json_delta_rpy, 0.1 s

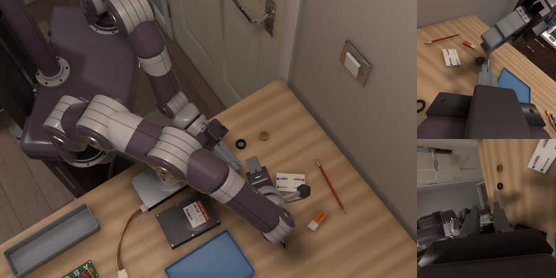R 477 -206 1004, -23 78 -59, 34 -50 -80, 30. L 426 -192 973, 74 -57 -35, -49 -82 31, 0. Camera 472 -680 2256, -9 40 -91, 99 9 -5

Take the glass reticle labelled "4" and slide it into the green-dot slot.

{"right": {"position": {"x": -5.0, "y": 1.5, "z": -2.8}, "rotation": {"roll": -0.1, "pitch": -0.1, "yaw": 0.1}}}
